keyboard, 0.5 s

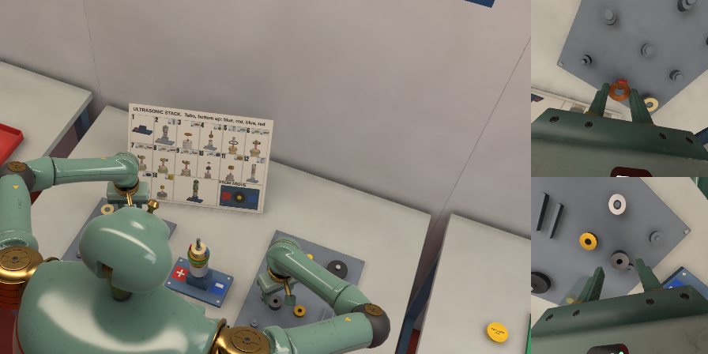R 142 1581 805, 0 100 0, -89 0 -46, 56. L -280 1587 1059, 0 100 0, -100 0 -4, 36. Base. Camera 1641, 6 79 60, 100 -7 0

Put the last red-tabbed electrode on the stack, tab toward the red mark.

L> d65 r75 s58 e34 x3
